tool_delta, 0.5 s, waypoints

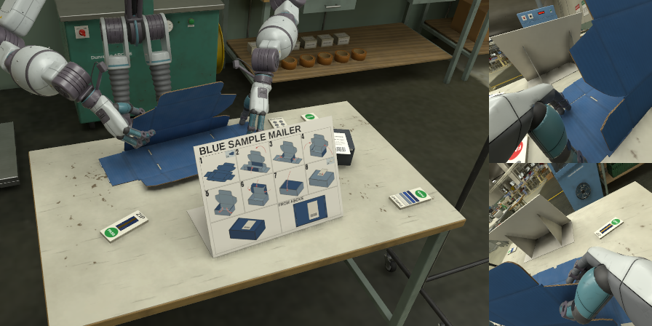R -228 880 1246, 70 49 51, 28 47 -84, 37, tips 22 24 153, 30 81 154, 6 82 154. L 87 994 1426, -24 97 -10, -21 5 98, 103, tips 23 4 153, 30 -119 155, 6 -119 155. Base. Camera 1019, 5 62 78, 100 -8 0

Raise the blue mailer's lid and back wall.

R462539554488490536509t500496499i500504500m500504500 L497502513499501500485t497495501i500502500m500501501 B500500500
